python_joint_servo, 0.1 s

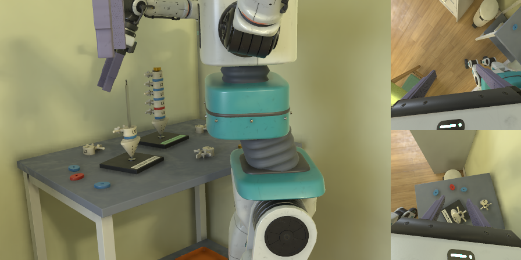R joints 109 82 -100 127 -93 73 25, 437 -310 1033, 39 15 -91, 36 -93 0, 69. L joints 13 124 16 112 134 -101 28, 293 369 1212, 0 0 -100, 0 -100 0, 128. Torso joints 395. Base. Camera 154 1223 1287, 1 -97 -26, -100 0 -4
right.servo_j([1.904, 1.431, -1.746, 2.214, -1.623, 1.271, 0.434])
right.gripper.move(0.069)
left.servo_j([0.224, 2.169, 0.285, 1.963, 2.330, -1.768, 0.491])
left.gripper.move(0.128)
torso.move(0.395)
base.move(0.000, 0.000, 0.000)

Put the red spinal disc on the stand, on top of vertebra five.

right.servo_j([1.876, 1.315, -1.793, 2.256, -1.817, 1.304, 0.933])
